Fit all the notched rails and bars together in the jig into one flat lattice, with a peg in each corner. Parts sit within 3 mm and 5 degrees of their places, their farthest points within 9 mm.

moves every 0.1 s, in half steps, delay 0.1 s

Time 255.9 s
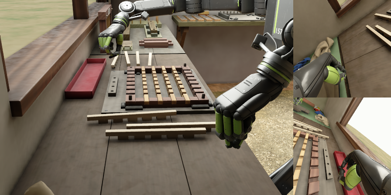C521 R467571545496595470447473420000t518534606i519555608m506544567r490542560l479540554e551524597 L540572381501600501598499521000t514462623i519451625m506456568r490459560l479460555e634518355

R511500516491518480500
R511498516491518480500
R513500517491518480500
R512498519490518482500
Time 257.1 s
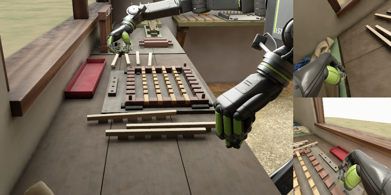C521 R474572555517581443412486455000t518534606i519555608m506544567r490542560l479540554e559525604 L540572381501600501598499521000t514462623i519451625m506456568r490459560l479460555e634518355

R513500517482518487500e524514515 Lt501497499
R514500518481518488500e525516516
R514500518481518488500e524516515
R513500517481518488500e526512514
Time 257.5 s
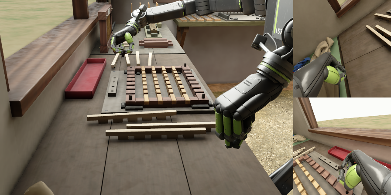C521 R477572558516571431406490468000t518534606i519555608m506544567r490542560l479540554e564527607 L540572381501600501598499521000t514461623i519451625m506456568r490459560l479460555e634518355

R514502516480518490500e526516514
R515500517480518490500e526516514
R515500517480518490500e531510515
R515500517479518492500e531508515
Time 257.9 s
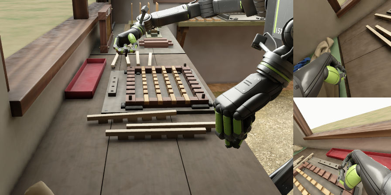C521 R479572562511559420402495482000t518534606i519555608m506544567r490542560l479540554e569530610 L540572381501600501598499521000t514461623i519451625m506456568r490459560l479460555e634518355

R515500517480518494500e529508514
R515502517480518494500e532506513
R514504516480516494500e527512510
R511510512482514496500e532528506
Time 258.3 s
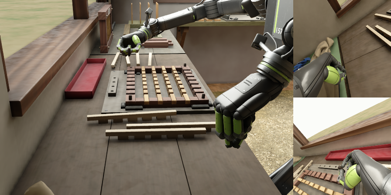C521 R481572565503546411400498496000t518534606i519555608m506544567r490542560l479540554e576532613 L540572381501600501598499521000t514461623i519451625m506456568r490459560l479460555e634518355

R513514510483514497500e528538504
R510524506489510498500e520538498
R504530505494506501500e509534494
R501530503497502501500e501530491
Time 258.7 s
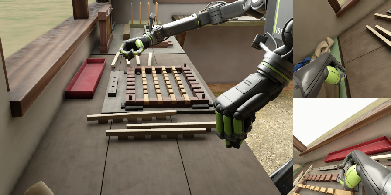C521 R483576567495536407400501505000t518534606i519555608m506544567r490542560l479540554e581538614 L540572381501600501598499521000t514461623i519451625m506456568r490459560l479460555e634518355

R503526499e500526493 Li500499500
R501514498
hold
hold
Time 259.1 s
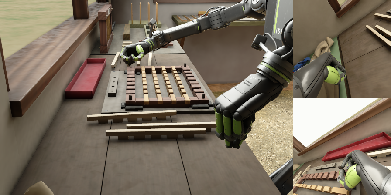C521 R483581567495536407400501506000t518534606i519555608m506544567r490542560l479540554e582544612 L540572381501600501598499521000t514462623i519451625m506456568r490459560l479460555e634518355

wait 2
R500506496
R499516494
R500516496e498520492
R501508498e501518494
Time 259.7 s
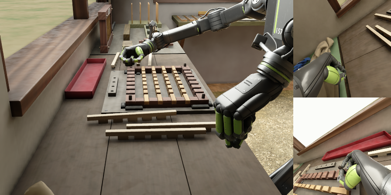C521 R483583566495536407400501505000t518534606i519555608m506544567r490542560l479540554e581545612 L540572381501600501598499521000t514462623i519451625m506456568r490459560l479460555e634518355

R503506499e503514495
R502506501e500512496 Li500498500
R500504500e500512496
R501502498e502510497
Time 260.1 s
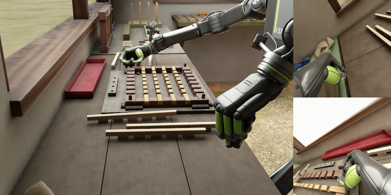C521 R483585566495536407400501505000t518534606i519555608m506544567r490542560l479540554e581548610 L540572381501600501598499521000t514462623i519451625m506456568r490459560l479460555e634518355

Ri501497498m500500501l500500501
hold
hold
hold
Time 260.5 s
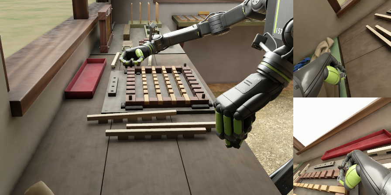C521 R483585566495536407400501506000t518534606i519555607m506544568r490542560l478540555e582550610 L540572381501600501598499521000t514462623i519451625m506456568r490459560l479460555e634518355

hold
R502502501t499503499i500496498
Rt500504499m500500498r500500499l500500499
R499504502t500505498i501495497m500500497r500501497l500501498e501514494
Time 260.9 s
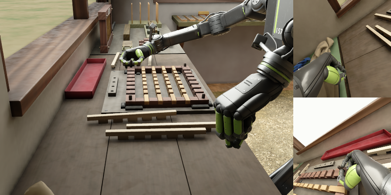C521 R483585566495536407400501505000t518534606i519555607m506544568r490542560l478540555e582550610 L540572381501600501598499521000t514462623i519451625m506456568r490459560l479460555e634518355

R499504502i501494497e503518492
Rt500506497m500500497r500501497l501501498 Lt501497499i500498500
Rm500501498l500501498
hold
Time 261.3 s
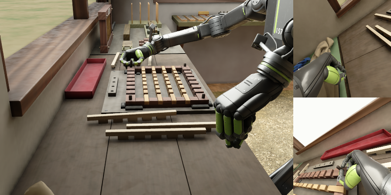C521 R483586567495536407400501506000t518534607i519553606m506544564r490543557l478542552e582552609 L540572381501600501598499521000t514462623i519451625m506456568r490459560l479460555e634518355

R501500498
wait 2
Rt500503499i500498500 Li500497500
Rt500500499i500499500 Li500497500
Rt500498500i500502500 Li500497500
R501498498t500495501i499505500 Li500498500
